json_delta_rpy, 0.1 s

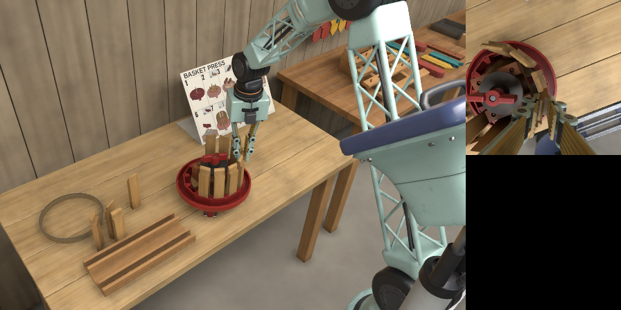R 703 -99 177, 0 0 -100, -50 -87 0, 15. Base. Camera -66 687 1096, 55 -53 -64, -66 -75 6

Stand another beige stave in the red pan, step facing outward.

{"arm": {"grip": 0.18}}
